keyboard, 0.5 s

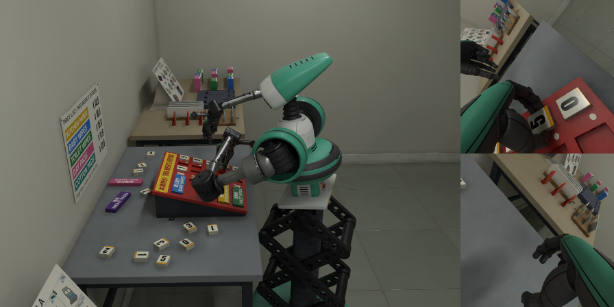R -126 855 2101, 0 100 -1, -29 1 96, 56, tips 15 11 124, 24 83 125, 6 83 125, -10 40 66, -22 39 59. L -42 901 1896, -25 97 1, 2 2 -100, 34, tips 15 -22 124, 24 -71 125, 6 -72 125, -10 -43 56, -22 -42 51. Base. Camera 967, -1 41 91, 100 2 0

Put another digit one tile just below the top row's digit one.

R> a34 f48 w56 e26 L> d3 r14 s1 z9 thumb 0 5 0 index 0 -5 0 middle 0 -5 0 ring 0 2 4 little -1 1 4
